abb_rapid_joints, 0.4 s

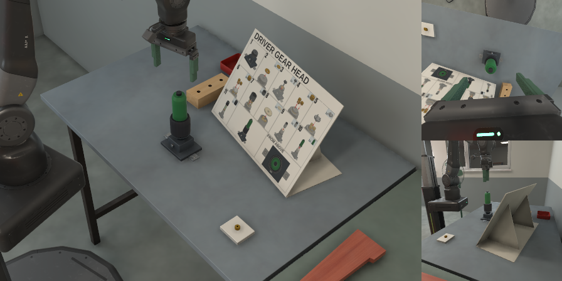R joints 24 23 87 0 69 -24, 438 -242 1066, 0 0 -100, 0 100 0, 110. Torso joints 470. Base. Camera -607 -1080 2022, 61 42 -67, 57 -82 0
MoveAbsJ [24.3,23.4,87.4,0.0,69.3,-24.3], vmax, fine, tool0;
g_MoveTo 110.0;
Set_torso [469.9];
Set_base [0.0,0.0,0.0];

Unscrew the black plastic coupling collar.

MoveAbsJ [24.3,25.1,86.2,-0.3,72.0,-9.4], vmax, fine, tool0;
g_MoveTo 78.0;
Set_base [0.1,0.1,0.0];
